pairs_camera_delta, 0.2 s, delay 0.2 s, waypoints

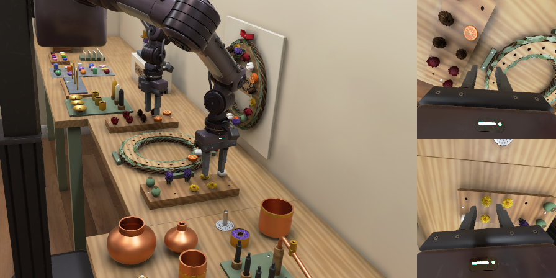R 14 86 1253, -7 91 40, -84 16 -51, 42. L -207 -107 1627, -7 92 39, 74 31 -60, 38. Base. Camera 664, 7 -91 -40

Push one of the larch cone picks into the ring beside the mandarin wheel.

R: position x=-1 y=+0 z=+0 rotation rx=-0.2 ry=+0.3 rz=+0.0 | L: position x=-38 y=-15 z=+53 rotation rx=+0.7 ry=-3.9 rz=-1.7 | base forward=+0 left=+0 turn_left=+0.0
